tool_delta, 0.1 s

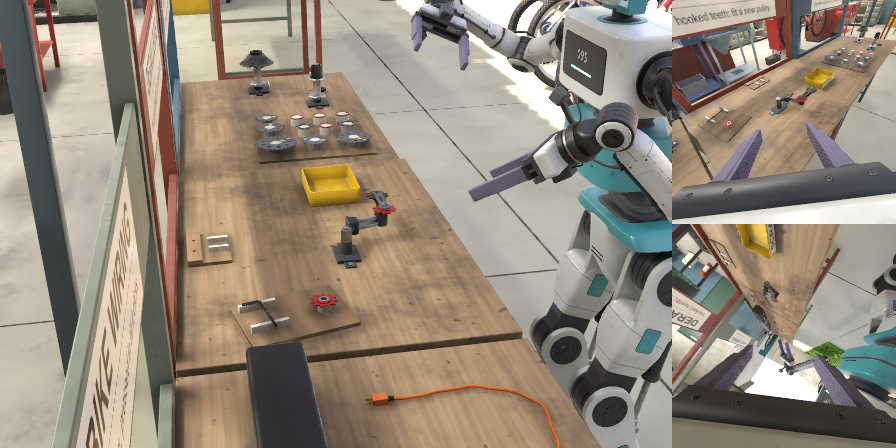R 240 490 2001, -7 33 -94, 91 41 7, 113. L 260 582 1407, -68 56 48, 55 -5 84, 82. Base. Camera 799, -1 42 91, 100 2 0

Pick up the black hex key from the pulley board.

R486484549501502474460 L478466506510482514460
